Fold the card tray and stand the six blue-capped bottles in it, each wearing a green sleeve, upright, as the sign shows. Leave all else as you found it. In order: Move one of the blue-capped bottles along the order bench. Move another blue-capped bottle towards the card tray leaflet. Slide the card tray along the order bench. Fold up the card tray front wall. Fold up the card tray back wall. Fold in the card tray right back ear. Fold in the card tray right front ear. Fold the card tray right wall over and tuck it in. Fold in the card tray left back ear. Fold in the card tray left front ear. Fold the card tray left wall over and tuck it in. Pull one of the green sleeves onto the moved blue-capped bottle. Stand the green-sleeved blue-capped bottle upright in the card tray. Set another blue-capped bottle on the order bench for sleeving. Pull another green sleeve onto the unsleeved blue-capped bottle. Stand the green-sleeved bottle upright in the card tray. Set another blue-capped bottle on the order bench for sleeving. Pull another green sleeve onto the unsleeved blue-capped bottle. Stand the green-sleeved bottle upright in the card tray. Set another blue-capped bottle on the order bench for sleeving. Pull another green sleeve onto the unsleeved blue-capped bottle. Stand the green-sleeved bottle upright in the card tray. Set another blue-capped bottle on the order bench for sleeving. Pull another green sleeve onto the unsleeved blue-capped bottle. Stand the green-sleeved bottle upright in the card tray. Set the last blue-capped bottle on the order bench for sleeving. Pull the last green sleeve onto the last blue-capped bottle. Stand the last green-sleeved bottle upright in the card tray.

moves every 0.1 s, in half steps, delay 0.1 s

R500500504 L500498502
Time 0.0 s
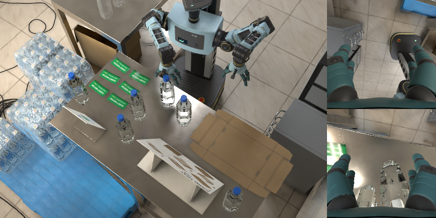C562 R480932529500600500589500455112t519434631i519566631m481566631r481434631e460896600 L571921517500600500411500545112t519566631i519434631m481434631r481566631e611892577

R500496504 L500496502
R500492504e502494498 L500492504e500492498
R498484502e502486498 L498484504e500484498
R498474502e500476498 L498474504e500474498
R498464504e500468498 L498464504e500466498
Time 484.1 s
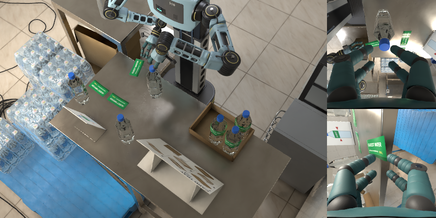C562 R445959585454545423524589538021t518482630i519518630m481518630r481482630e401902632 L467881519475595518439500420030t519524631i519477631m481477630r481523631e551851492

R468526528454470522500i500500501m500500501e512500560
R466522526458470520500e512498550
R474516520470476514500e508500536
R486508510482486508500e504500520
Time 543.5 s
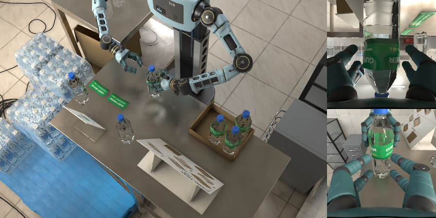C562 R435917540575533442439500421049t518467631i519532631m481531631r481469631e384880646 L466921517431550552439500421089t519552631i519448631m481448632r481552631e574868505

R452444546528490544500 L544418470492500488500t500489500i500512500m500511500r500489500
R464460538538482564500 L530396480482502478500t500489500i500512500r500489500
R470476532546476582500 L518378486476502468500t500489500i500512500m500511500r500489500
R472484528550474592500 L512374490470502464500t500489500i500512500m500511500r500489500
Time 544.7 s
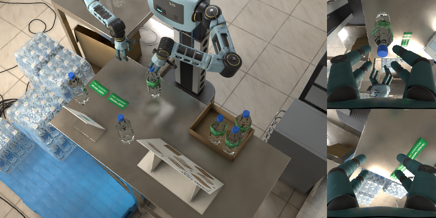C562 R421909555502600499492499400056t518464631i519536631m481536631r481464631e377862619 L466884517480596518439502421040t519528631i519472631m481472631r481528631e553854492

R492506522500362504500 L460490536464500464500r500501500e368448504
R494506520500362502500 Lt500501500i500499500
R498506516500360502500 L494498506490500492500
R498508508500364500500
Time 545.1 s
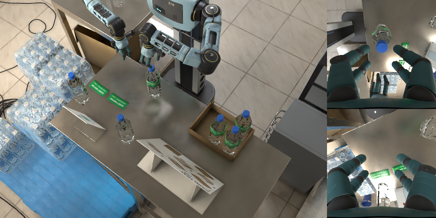C562 R419911558500600499561500421056t518464631i519536631m481536631r481464631e376860621 L460882522500600500439500421043t519530631i519471631m481470631r481530631e529846491

R488522472502372500500 L504500500
R476538434502384500500
R470550400500392500500
R466554384498398500500
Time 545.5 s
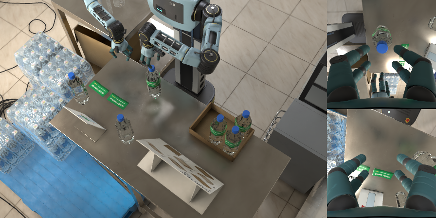C562 R417914553501600501597500476056t518464631i519536631m481536631r481464631e377860620 L460882522500600499439500421043t519530631i519470631m481470631r481530631e528845491

R466556378498400502500
R466556376498400502500
R466556376496400502500
R466558376496400502500
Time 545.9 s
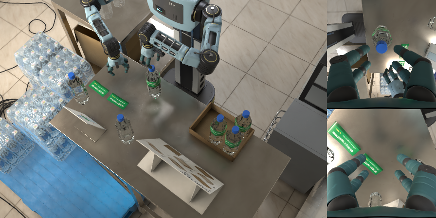C562 R411923534501600502596499529056t518464631i519536631m481536631r481464631e381863606 L460883521500600499439500421043t519530631i519470631m481470631r481530631e528845491

R466556376496400502500
R468554382496406502500
R476538414496430502500
R488522450 L502500502
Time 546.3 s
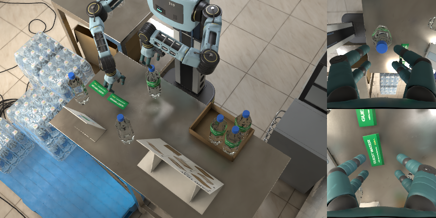C562 R406932515501600502568498573056t518464631i519536631m481536631r481464631e390865591 L460883521500600499439500421043t519530631i519470631m481470631r481530631e528845491

hold
hold
hold
hold
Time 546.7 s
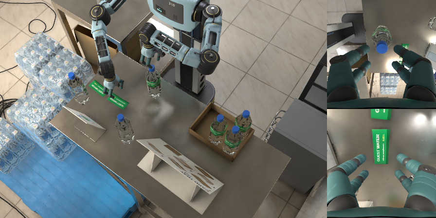C562 R405934511500600501559500581056t518464631i519536631m481536631r481464631e395866586 L460883522500600500439500421043t519530631i519470631m481470631r481530631e528845491

L496534504t500495500i500505500m500505500r500495500
L494564506
L494576506t500499500i500501500m500501500r500499500
L496568506t500494498i500509498m500509498r500490498
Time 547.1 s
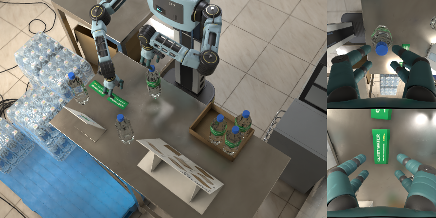C562 R405934511500600500559500581056t518464631i519536631m481536631r481464631e394866586 L459888522500600500439500421036t519526631i519474631m481473631r481526631e527847491

L500556504t500499500i500501500m500501500r500499500
L502548504t500495499i500508498m500507498r500492498
L502534502t500502501i500498501m500498501r500503501
Li500497501
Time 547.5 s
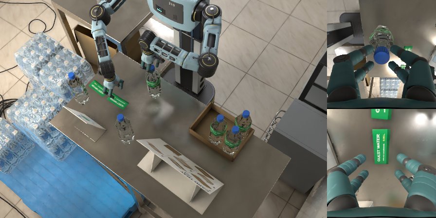C562 R405934511500600500559500581056t518464631i519536631m481536631r481464631e394866586 L459898522500600500439500421028t519523630i519479630m481478630r481521630e528852491

Lr500504501
Lt500495500i500504500m500504500r500496500
Lt500495500i500505500
Lt500495500m500505500r500495500
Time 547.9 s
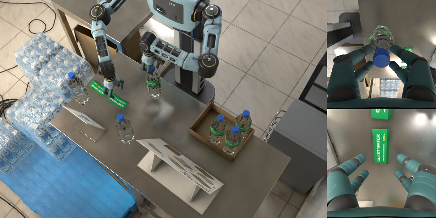C562 R405934511500600500559500581056t518464631i519536631m481536631r481464631e394866586 L459899522500600500439500421029t519522631i519478631m481477631r481522631e528852491

Lt500495500i500505500m500504500r500495500
Lt500495500i500505500m500504500r500495500
Lt500495500i500505500m500504500r500495500
Lt500495500i500505500m500504500r500495500
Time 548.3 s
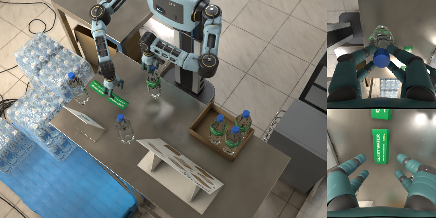C562 R405934511500600500559500581056t518464631i519536631m481536631r481464631e394866586 L459899522500600500439500421017t519516631i519483631m481482631r481517631e528852491

Lt500495500i500505500m500504500r500495500
Lt500495500i500505500m500504500r500495500
Lt500499500i500505500m500504500r500501500
Lt500499500i500501500m500501500r500498500
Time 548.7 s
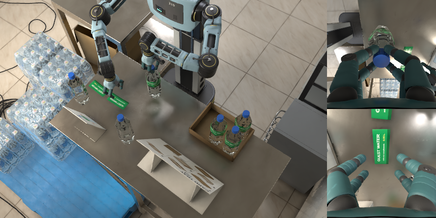C562 R405934511500600500559500581056t518464631i519536631m481536631r481464631e394866586 L459899522500600500439500421007t519511632i519488631m481486631r481513632e528852491

Lt500487494i500518491m500518492r500480491
Lt500476486i500533478m500533479r500464477
Lt500470479i500541465m500541466r500457464
Lt499476483i500537468m500539468r500459466
Lt499477484i500538468r500459466
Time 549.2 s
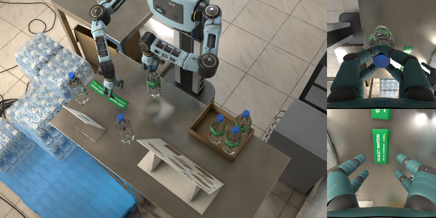C562 R405934511500600500559500581056t518464631i519536631m481536631r481464631e394866586 L459899522500600500439500421000t520503627i519494629m481492629r481509630e528853491

Lt498482489i500532476m500532477r500464474
Lt498485492i500528481m500527482r500469480
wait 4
L502496504
hold
hold
L502478504
L502460504
L500442502t499483490i500530479m500529480r500467477
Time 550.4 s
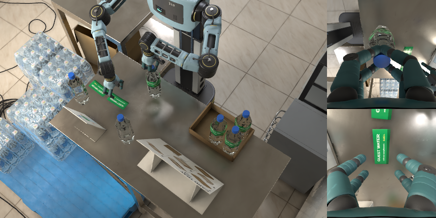C562 R405934511500600500559500581056t518464631i519536631m481536631r481464631e394866586 L459899522500600500439500421000t520504628i519493629m481492629r481510630e528852491

L502434502t499481488i500533475m500533476r500463473
L506424500t498478485i500536470m500536472r500460468
L516422494t498477484i500538468m500537470r500459466e514454498
Re502494496 L534422482e536448498
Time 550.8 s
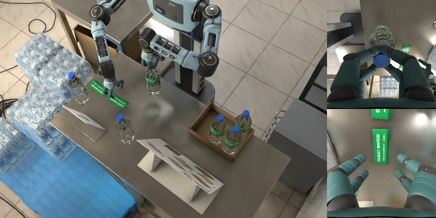C562 R405934511500600500559500581056t518464631i519536631m481536631r481464631e394866586 L459890522500600500439500421000t520503628i519493629m481493629r481509630e528849491

L554428470e560456496
L576438458e582470498
L592448450e602486500
L606460442e616494508
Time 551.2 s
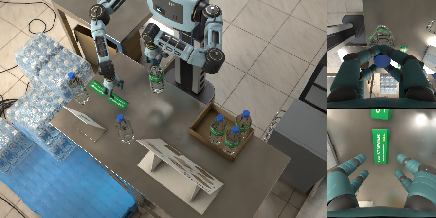C562 R405934511500600500559500581056t518464631i519536631m481536631r481464631e394865586 L466880518500600500439499421000t520503628i519493629m481494629r481509630e535842491

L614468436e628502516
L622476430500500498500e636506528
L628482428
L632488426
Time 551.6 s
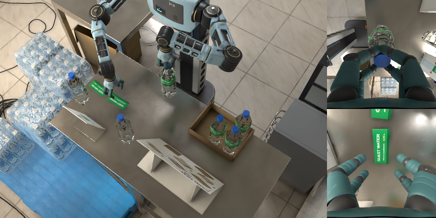C562 R405934511500600500559500581056t518464631i519536631m481536631r481464631e394865586 L485875506499600500439499421000t520503628i519493629m481494629r481509630e560842495

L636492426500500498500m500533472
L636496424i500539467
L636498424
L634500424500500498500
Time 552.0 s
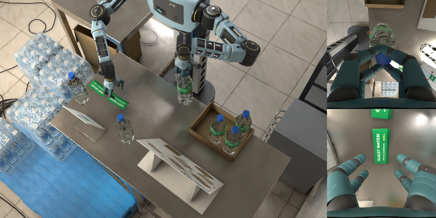C562 R406934511500600500559500581056t518464631i519536631m481536631r481464631e394865586 L503875496499600500439500421000t521502627i519493629m481498627r481507630e576844502

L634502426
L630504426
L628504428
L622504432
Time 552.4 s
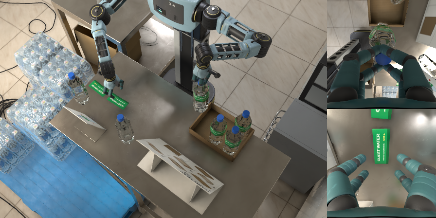C562 R405934511500600500559500581056t518464631i519536631m481536631r481464631e394865586 L524876484499600501439500421000t521502627i519493629m481498627r481507630e589846514

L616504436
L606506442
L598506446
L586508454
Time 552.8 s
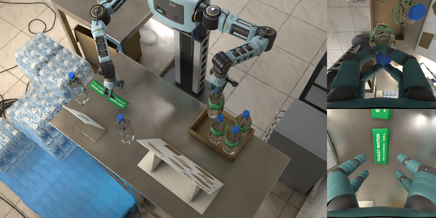C562 R405934511500600500559500581056t518464631i519536631m481536631r481464631e394866586 L542878473499600501439500421000t521502627i519493629m481498627r481507630e595846523

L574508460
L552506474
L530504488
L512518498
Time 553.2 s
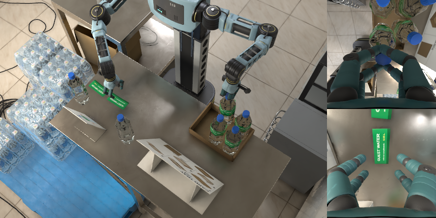C562 R406934511500600500559500581056t518464631i519536631m481536631r481464631e394866586 L554880466500600501439500421000t521502627i519493629m481498627r481507630e597846526

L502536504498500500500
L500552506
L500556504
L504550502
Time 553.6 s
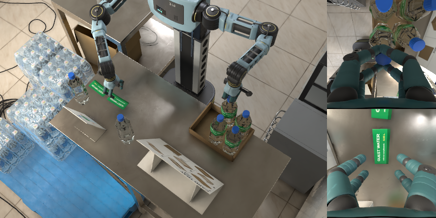C562 R405934511500600500559500581056t518464631i519536631m481536631r481464631e394866586 L555885465500600500439500421000t521502627i519493629m481498627r481507630e598845527

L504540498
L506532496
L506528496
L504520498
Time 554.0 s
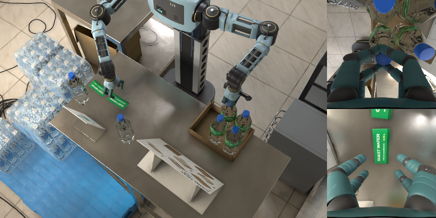C562 R405934511500600500559500581056t518464631i519536631m481536631r481464631e394866586 L556895464500600500439500421000t521502627i519493629m481498627r481507630e599845528

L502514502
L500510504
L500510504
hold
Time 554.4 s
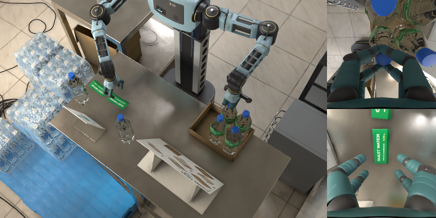C562 R405934511500600500559500581056t518464631i519536631m481536631r481464631e394865586 L557897464500600500439500421000t521502627i519493629m481498627r481507630e599845528

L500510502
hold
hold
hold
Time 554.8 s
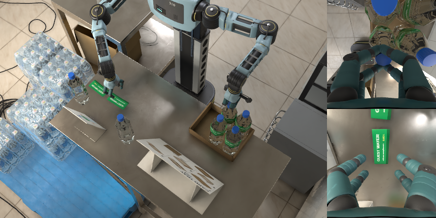C562 R405934511500600500559500581056t518464631i519536631m481536631r481464631e394866586 L557897464500600499439499421000t521502627i519493629m481498626r481507630e599845528

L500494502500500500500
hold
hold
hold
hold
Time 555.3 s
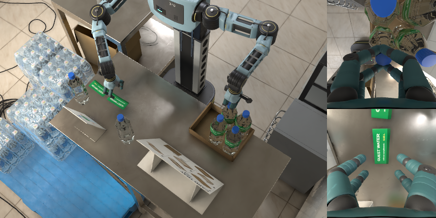C562 R405934511500600500559500581056t518464631i519536631m481536631r481464631e394866586 L557897463499600500439499421000t521502627i519493629m481498626r481507630e599845528

hold
Li500538468
Lt497479485m500529474r500462467
L500492504t498480484i500537467r500463467
Li500536467m500528473
Lt498481484m500527473r500464467
Lt498482485i500534468m500526474r500465467
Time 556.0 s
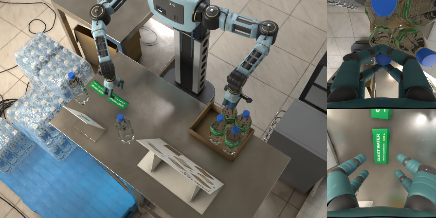C562 R405934511500600500559500581056t518464631i519536631m481536631r481464631e394866586 L557897463499600500439499421000t521502627i519494629m481498626r481507629e599845529

L498498504t498483485i500533469m500525475r500466468
Lt498491491i500522481m500515486r500476480
Lt499510501i500498498m500491501r500500497
Lt499524505i500478504m500473507r500520503
